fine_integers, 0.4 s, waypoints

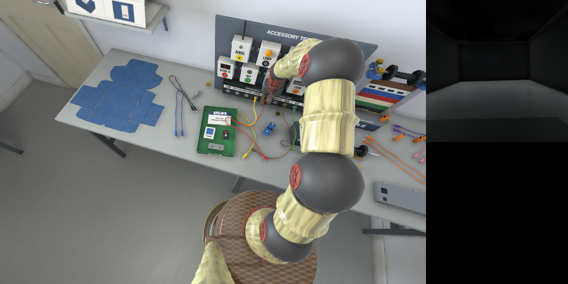R 697 -67 78, 18 -4 -98, -24 -97 0, 18. Base. Camera 41 194 909, 43 2 -90, 5 -100 0
69727,-6681,7752,30878,-3731,2903,1768,0,0,0

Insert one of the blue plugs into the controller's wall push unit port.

69112,-6465,8420,30844,-3750,2915,2246,-13,3,2
